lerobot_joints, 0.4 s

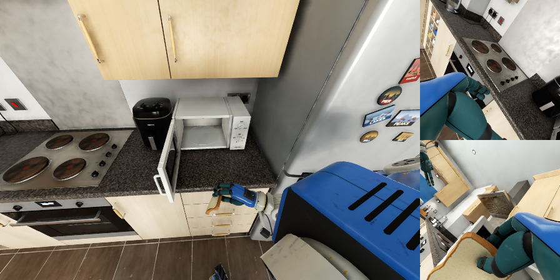R joints -12 87 -48 130 -120 -45 165, 359 -200 143, 62 57 -54, 40 37 84, 8, tips 15 35 125, 21 57 125, 4 57 126. L joints -32 43 42 138 83 -60 75, 390 351 277, 44 -82 -36, -76 -56 34, 96, tips 15 12 123, 21 -106 124, 4 -106 125. Torso joints 749. Base. Head -29 39. Camera 126 -41 641, 68 -37 -63, -48 -88 0
{"right_j1.pos": -11.8, "right_j2.pos": 87.0, "right_j3.pos": -48.1, "right_j4.pos": 130.1, "right_j5.pos": -120.3, "right_j6.pos": -45.0, "right_j7.pos": 165.4, "right_grip.pos": 8, "right_thumb_x.pos": 15.1, "right_thumb_y.pos": 34.6, "right_thumb_z.pos": 124.6, "right_index_x.pos": 21.5, "right_index_y.pos": 57.1, "right_index_z.pos": 125.2, "right_middle_x.pos": 3.8, "right_middle_y.pos": 57.4, "right_middle_z.pos": 125.5, "left_j1.pos": -32.4, "left_j2.pos": 42.5, "left_j3.pos": 42.5, "left_j4.pos": 138.3, "left_j5.pos": 82.9, "left_j6.pos": -60.2, "left_j7.pos": 75.4, "left_grip.pos": 100, "left_thumb_x.pos": 15.1, "left_thumb_y.pos": 11.9, "left_thumb_z.pos": 123.1, "left_index_x.pos": 21.2, "left_index_y.pos": -105.6, "left_index_z.pos": 124.3, "left_middle_x.pos": 4.1, "left_middle_y.pos": -106.2, "left_middle_z.pos": 125.3, "t1.pos": 749.1, "forward.pos": 0.0, "left.pos": 0.0, "turn_left.pos": 0.0, "pan.pos": -28.5, "tilt.pos": 39.1}

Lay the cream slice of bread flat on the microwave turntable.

{"right_j1.pos": -12.1, "right_j2.pos": 87.3, "right_j3.pos": -47.7, "right_j4.pos": 130.6, "right_j5.pos": -120.1, "right_j6.pos": -44.9, "right_j7.pos": 165.3, "right_grip.pos": 7, "right_thumb_x.pos": 15.0, "right_thumb_y.pos": 35.5, "right_thumb_z.pos": 124.4, "right_index_x.pos": 21.5, "right_index_y.pos": 56.7, "right_index_z.pos": 125.1, "right_middle_x.pos": 3.8, "right_middle_y.pos": 57.1, "right_middle_z.pos": 125.4, "left_j1.pos": -32.4, "left_j2.pos": 42.7, "left_j3.pos": 42.8, "left_j4.pos": 138.3, "left_j5.pos": 83.1, "left_j6.pos": -60.3, "left_j7.pos": 75.6, "left_grip.pos": 100, "left_thumb_x.pos": 15.1, "left_thumb_y.pos": 11.9, "left_thumb_z.pos": 123.1, "left_index_x.pos": 21.2, "left_index_y.pos": -105.6, "left_index_z.pos": 124.3, "left_middle_x.pos": 4.1, "left_middle_y.pos": -106.1, "left_middle_z.pos": 125.3, "t1.pos": 718.3, "forward.pos": 0.0, "left.pos": 0.0, "turn_left.pos": 0.0, "pan.pos": -28.5, "tilt.pos": 39.1}
